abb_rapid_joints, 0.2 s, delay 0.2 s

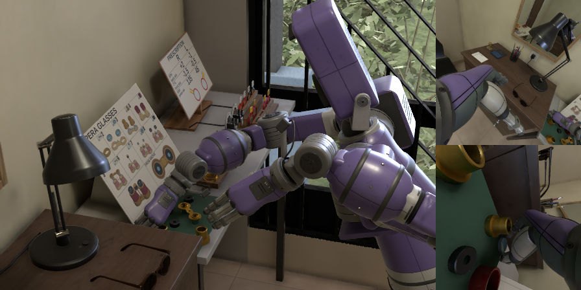R joints 94 23 -79 79 64 -35 -50, 643 42 25, 65 3 -76, -5 100 0, 26, tips 15 18 125, 15 76 126, 6 43 74, -10 40 66. L joints 101 138 -36 133 123 -61 80, 296 363 382, 48 -57 -67, -62 -76 20, 96, tips 15 12 123, 21 -106 124, 4 -106 125, -13 -107 122. Torso joints 410. Base. Camera -33 1544 1169, 25 -84 -48, -96 -28 -2
T_ROB_R: MoveAbsJ [93.8,22.7,-78.7,79.3,63.7,-34.6,-49.8], vmax, fine, tool0;
T_ROB_R: g_MoveTo 26.0;
T_ROB_R: Set_thumb [15.3,18.5,124.8];
T_ROB_R: Set_index [15.2,75.5,125.9];
T_ROB_R: Set_middle [6.2,43.4,74.0];
T_ROB_R: Set_ring [-9.8,40.3,65.6];
T_ROB_L: MoveAbsJ [101.4,138.2,-36.5,132.8,123.2,-61.3,79.8], vmax, fine, tool0;
T_ROB_L: g_MoveTo 96.0;
T_ROB_L: Set_thumb [15.0,12.0,123.1];
T_ROB_L: Set_index [21.1,-105.6,124.2];
T_ROB_L: Set_middle [4.0,-106.2,125.3];
T_ROB_L: Set_ring [-12.6,-106.9,121.5];
Set_torso [410.3];
Set_base [0.0,0.0,0.0];

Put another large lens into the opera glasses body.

T_ROB_R: MoveAbsJ [93.1,22.5,-78.9,78.5,63.5,-33.8,-50.2], vmax, fine, tool0;
T_ROB_R: g_MoveTo 22.2;
T_ROB_R: Set_thumb [15.5,22.2,124.8];
T_ROB_R: Set_index [15.0,70.5,125.9];
T_ROB_R: Set_middle [6.2,43.5,73.6];
T_ROB_R: Set_ring [-9.8,40.4,65.5];
T_ROB_L: MoveAbsJ [101.3,138.2,-36.5,132.8,123.1,-61.3,79.9], vmax, fine, tool0;
Set_base [0.0,-0.1,0.0];
